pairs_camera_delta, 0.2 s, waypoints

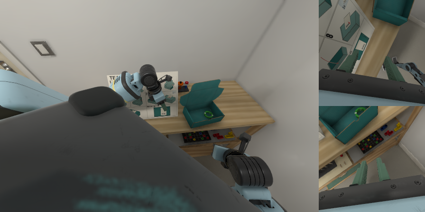R 279 194 490, 19 9 98, 95 22 -21, 24. L 20 -10 601, 32 56 77, 32 70 -64, 65. Base. Head 40 49. Camera 609, 0 -66 -75

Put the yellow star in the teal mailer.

R: rotation rx=+0.0 ry=+0.1 rz=+0.0 | L: position x=-68 y=-7 z=-6 rotation rx=-1.7 ry=-4.4 rz=+0.3 | base forward=+0 left=+0 turn_left=+0.0
